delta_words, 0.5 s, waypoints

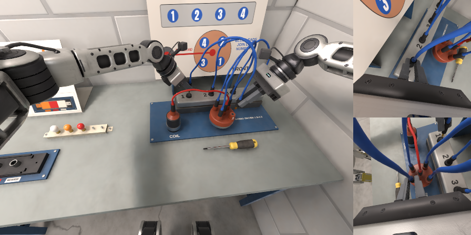R 221 335 350, -61 79 -7, -11 1 99, 14. L 45 360 464, 58 78 22, 37 -1 -93, 14. Base. Head 0 50. Camera 1294, 0 77 64, 100 0 0

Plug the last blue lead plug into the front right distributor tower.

R down 18 tipaway 0 close 14 L right 0 close 14 B500500500 E500499
